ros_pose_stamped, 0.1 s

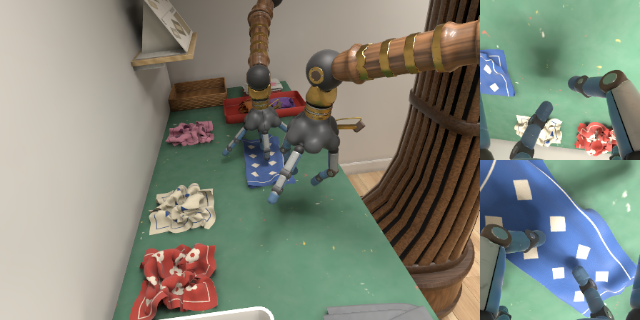R 603 21 35, -1 0 -100, -2 100 0, 65, tips 0 -42 179, 146 0 158, 0 42 179, -146 0 158. L 539 371 159, 13 -12 -98, -70 69 -17, 40, tips 0 30 179, 146 0 158, 0 -30 179, -146 0 158. Base. Camera 705 1048 644, -1 -85 -52, -99 7 -10
right_pose: {position: {x: 0.6035, y: 0.0213, z: 0.0353}, orientation: {x: 0.009, y: -1.000, z: 0.000, w: 0.004}}
right_gripper: {position: 0.0651}
right_thumb: {thumb_x: 0.0000, thumb_y: -0.0424, thumb_z: 0.1789}
right_index: {index_x: 0.1458, index_y: -0.0002, index_z: 0.1578}
right_middle: {middle_x: -0.0002, middle_y: 0.0424, middle_z: 0.1788}
right_ring: {ring_x: -0.1460, ring_y: -0.0002, ring_z: 0.1576}
left_pose: {position: {x: 0.5385, y: 0.3710, z: 0.1589}, orientation: {x: -0.385, y: 0.919, z: -0.081, w: 0.034}}
left_gripper: {position: 0.0405}
left_thumb: {thumb_x: 0.0000, thumb_y: 0.0302, thumb_z: 0.1788}
left_index: {index_x: 0.1455, index_y: 0.0000, index_z: 0.1581}
left_middle: {middle_x: -0.0001, middle_y: -0.0299, middle_z: 0.1791}
left_ring: {ring_x: -0.1457, ring_y: -0.0001, ring_z: 0.1576}
base: {forward: 0.0000, left: 0.0000, turn_left: 0.000}

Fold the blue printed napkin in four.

right_pose: {position: {x: 0.6032, y: 0.0231, z: 0.0250}, orientation: {x: 0.008, y: -1.000, z: 0.000, w: 0.002}}
right_gripper: {position: 0.0653}
right_thumb: {thumb_x: 0.0000, thumb_y: -0.0425, thumb_z: 0.1789}
right_index: {index_x: 0.1461, index_y: -0.0002, index_z: 0.1575}
right_middle: {middle_x: -0.0002, middle_y: 0.0424, middle_z: 0.1787}
right_ring: {ring_x: -0.1460, ring_y: -0.0003, ring_z: 0.1578}
left_pose: {position: {x: 0.5384, y: 0.3717, z: 0.1585}, orientation: {x: -0.386, y: 0.918, z: -0.081, w: 0.034}}
left_gripper: {position: 0.0406}
left_thumb: {thumb_x: 0.0000, thumb_y: 0.0306, thumb_z: 0.1788}
left_index: {index_x: 0.1458, index_y: 0.0000, index_z: 0.1578}
left_middle: {middle_x: -0.0001, middle_y: -0.0297, middle_z: 0.1791}
left_ring: {ring_x: -0.1458, ring_y: -0.0001, ring_z: 0.1575}
base: {forward: 0.0002, left: -0.0001, turn_left: 0.000}
